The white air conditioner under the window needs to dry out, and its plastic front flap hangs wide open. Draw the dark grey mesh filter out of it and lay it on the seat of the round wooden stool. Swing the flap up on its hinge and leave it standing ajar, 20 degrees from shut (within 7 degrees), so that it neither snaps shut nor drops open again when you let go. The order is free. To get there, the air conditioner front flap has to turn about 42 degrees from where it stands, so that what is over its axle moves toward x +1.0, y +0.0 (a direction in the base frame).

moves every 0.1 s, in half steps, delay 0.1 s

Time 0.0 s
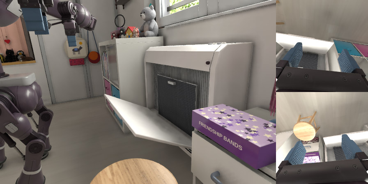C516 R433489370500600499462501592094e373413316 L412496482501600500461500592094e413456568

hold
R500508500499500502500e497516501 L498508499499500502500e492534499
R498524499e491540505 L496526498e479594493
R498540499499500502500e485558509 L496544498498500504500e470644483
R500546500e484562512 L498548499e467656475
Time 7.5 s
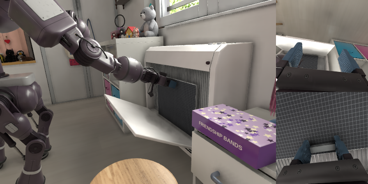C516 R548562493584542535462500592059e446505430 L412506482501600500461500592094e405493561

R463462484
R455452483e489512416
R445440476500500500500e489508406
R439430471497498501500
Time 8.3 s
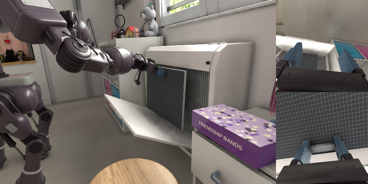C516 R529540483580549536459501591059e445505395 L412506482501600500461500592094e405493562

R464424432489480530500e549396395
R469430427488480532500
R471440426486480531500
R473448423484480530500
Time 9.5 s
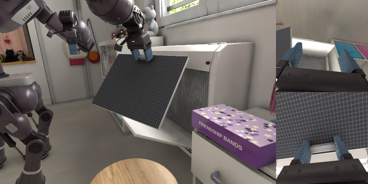C516 R505518435522593530424496565059e453450350 L412507482501600500461500592094e405493561

R455552408473472508500
R456560411472472505500
R457566413471472502500
R460570412471472501500
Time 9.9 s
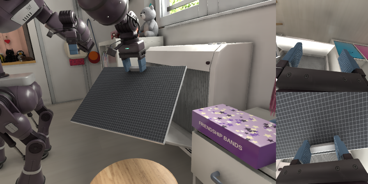C516 R496528417512598515413503549059e449442345 L412506482501600500461500592094e405493561

R464572414473472501500
R468574414473474501500
R472576415471474502500
R476576415471472502500e496526500
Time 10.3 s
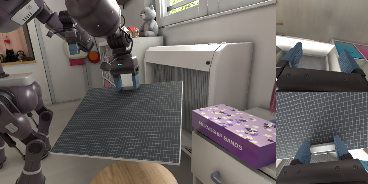C516 R488542399510600498405510529059e446443343 L412506482501600500461500592094e405493561

R482574416471472502500
R490570415470474504500
R495570412471476507500
R506566413470476509500
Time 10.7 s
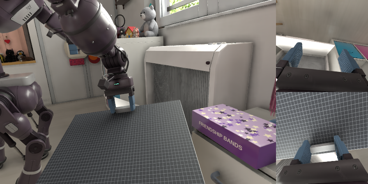C516 R484558382510597480401511508059e445450343 L412506482501600500461500592094e405493561

R512564418471476511500
R518562429473480512500
R514562454481488509500
R508560482489494504500
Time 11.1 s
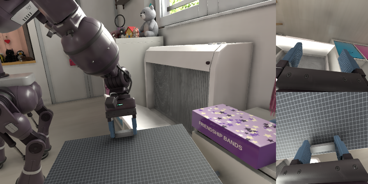C516 R486571365507592462401503489059e444460346 L412506482501600500461500592094e405493561

R503550499495498502500
R502536501
R502518501
hold
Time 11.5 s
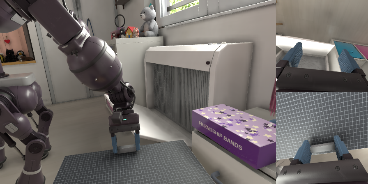C516 R487582362505591458401499487059e444470350 L412506482501600500461500592094e405493561

R499500502
hold
R500500500
R500504500
R500508500
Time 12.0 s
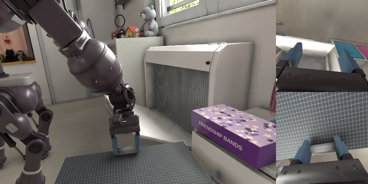C516 R487583362505591458401500487059e444471350 L412506482501600500461500592094e405493561

R500512500
R500500500500500500500
hold
hold
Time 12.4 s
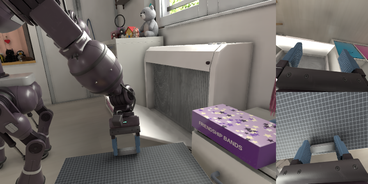C516 R487583362505590458401499487059e444472351 L412506482501600500461500592094e405493561

hold
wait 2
R502500501501500498521
hold
hold
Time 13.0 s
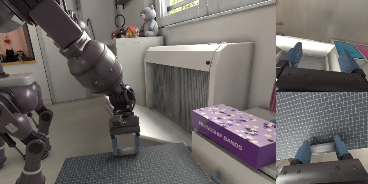C516 R487583362505590458401499487059e444471351 L412506482501600500461500592094e405493561

hold
hold
R500486500
R500468500
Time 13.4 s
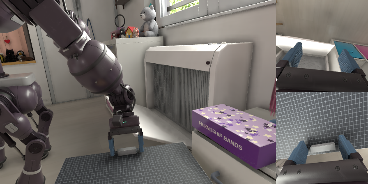C516 R487583362506591458401500487080e444471351 L412506482501600500461500592094e405493561

R494460513506496492500
R484468530514492484500
R469490552522488479500
R460510570525484474500
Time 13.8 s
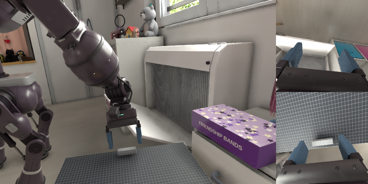C516 R486577365512592462401506484080e443465347 L412506482501600500461500592094e405493561

R450530585525482474500
R449534591525484474500
R450538589525484474500
R456538585525484472500
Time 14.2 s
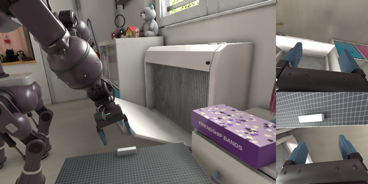C516 R477581381532593480407527476080e437469344 L412507482501600500461500592094e405493561

R465540579525482472500
R475542572525484472500
R490546561525484474500e444570517
R503548554525482474500e446568524
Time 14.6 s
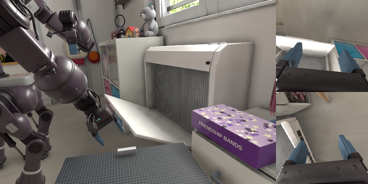C516 R469589398550586501417549472080e426483345 L412506482501600500461500592094e405493561

R523548543525482474500e445568530
R533550534521484477500
R537542521516488483500
R533528514508494491500
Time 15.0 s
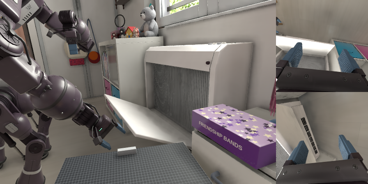C516 R473599407563574522431567473080e415497351 L412506482501600500461500592094e405493562

R522512505504498495500
hold
hold
hold
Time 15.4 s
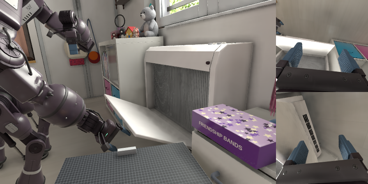C516 R477603409566571527434571474080e411503355 L412506482501600500461500592094e405493561

hold
hold
R507488503
R515474506
R525456509
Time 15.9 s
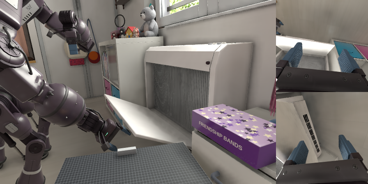C516 R478601410566570527435571474080e412502355 L412507482501600500461500592094e405493562

R526448509
R538432517
R548424521
R555420524
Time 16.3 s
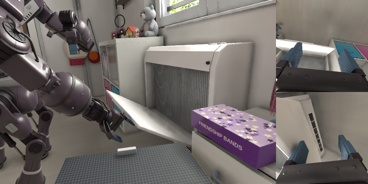C516 R484590412566570527435571474080e419495351 L412506482501600500461500592094e405493561

R559424524
R563428526500498500500e565446500
R565430526e565448507
R570434531
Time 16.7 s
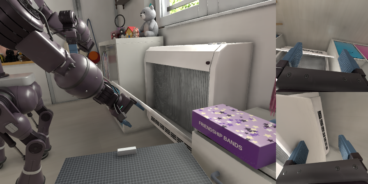C516 R496575417566570527435571473080e431484350 L412507482501600500461500592094e405493561

R571438531
R575442533
R576448531
R574454530
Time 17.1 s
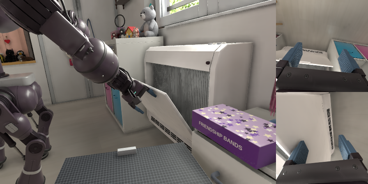C516 R510563423565571527435571473080e443476353 L412506482501600500461500592094e405493561

R569460528
R556470522
R538480517
R518490508
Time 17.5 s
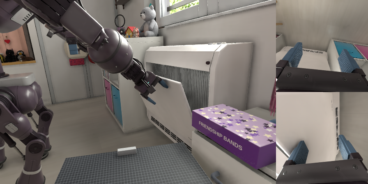C516 R523556428565571527434571473080e451472359 L412507482501600500461500592094e405493561

hold
hold
R487500494
R473498488
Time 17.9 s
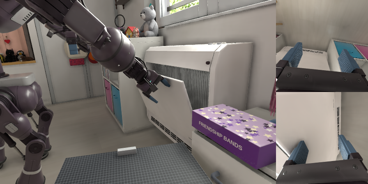C516 R524556428565571527435571473080e452472360 L412506482501600500461500592094e405493561

R451496478
R437488474500500500507
R424478469e473464453
R422466468500500500514
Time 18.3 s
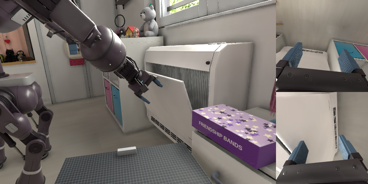C516 R514554424566571527435571474081e448470354 L412507482501600500461500592094e405493562

R426464470
R435468474
R454478480
R471486487
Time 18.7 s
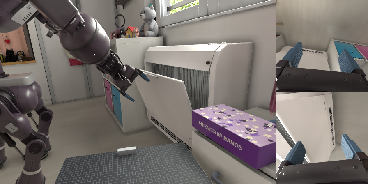C516 R499547418566570527435571474094e443460345 L412507482501600500461500592094e405493562

R485494494
hold
hold
hold
